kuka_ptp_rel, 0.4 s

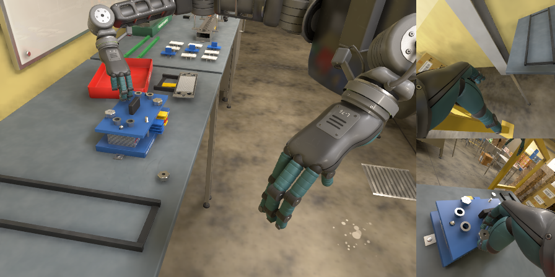R joints 91 68 -100 73 132 -80 -90, 527 -436 90, 0 2 -100, 4 100 2, 22, tips 16 27 124, 24 65 125, 6 64 124, -10 43 56. L joints 59 56 -40 126 58 -98 51, 497 235 229, 0 0 -100, -100 0 0, 96, tips 15 12 123, 21 -106 124, 4 -106 125, -12 -107 122. Torso joints 261. Base. Camera 792 433 533, -46 -69 -56, -85 53 5

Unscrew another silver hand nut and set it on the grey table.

R: PTP_REL {A1 2.07, A2 9.94, A3 -1.38, A4 14.77, A5 -7.77, A6 20.08, A7 30.22}
R: GRIP(30.1)
R: SET_thumb({thumb_x -0.6, thumb_y -10.6, thumb_z 1.8})
R: SET_index({index_x 0.6, index_y 7.4, index_z 0.7})
R: SET_middle({middle_x -0.7, middle_y 6.6, middle_z 0.8})
L: PTP_REL {A1 0.12, A2 -0.20, A3 0.18, A4 -0.16, A5 0.03, A6 -0.24, A7 -0.15}
SET_torso({t1 -1.4})
